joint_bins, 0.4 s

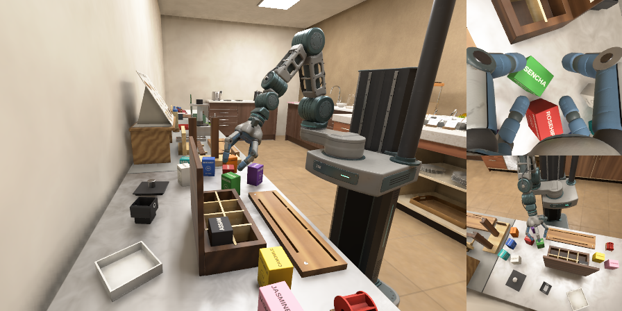R joints 93 -87 10 138 -10 -5 76, 471 -150 127, 60 12 -79, 18 -98 -1, 68, tips 0 -43 158, 43 0 158, 0 44 157, -44 0 158. Torso joints 572. Camera 870 507 376, -49 -82 -28, -86 51 2

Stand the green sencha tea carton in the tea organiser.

130 125 135 127 129 122 127 108 128 128 128 128 128 128 128 128 128 128 128 128 128
